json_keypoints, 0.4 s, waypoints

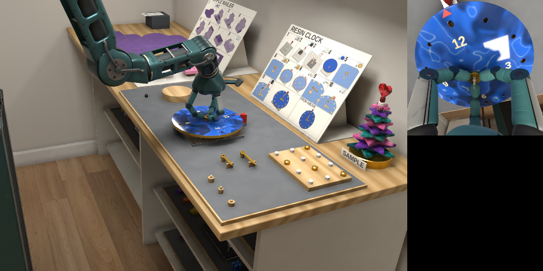R 490 134 894, -1 1 -100, -70 -71 0, 20, tips 0 -19 136, 16 9 136, -15 8 137. Base. Camera 9 -1034 1467, 33 83 -45, 93 -36 4
{"arm": {"points": [491.6, 132.4, 1014.3, 504.3, 147.6, 894.3, 476.6, 119.5, 894.3], "thumb": [0.0, -19.3, 135.8], "index": [15.7, 9.1, 136.0], "middle": [-14.5, 8.4, 137.0]}, "base": [0.0, 0.0, 0.000]}

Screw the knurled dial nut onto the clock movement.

{"arm": {"points": [489.2, 133.0, 1013.2, 500.1, 140.0, 893.3, 479.0, 127.0, 893.2], "thumb": [0.0, -12.3, 132.8], "index": [5.7, -1.0, 126.4], "middle": [-4.7, -1.0, 128.5]}}
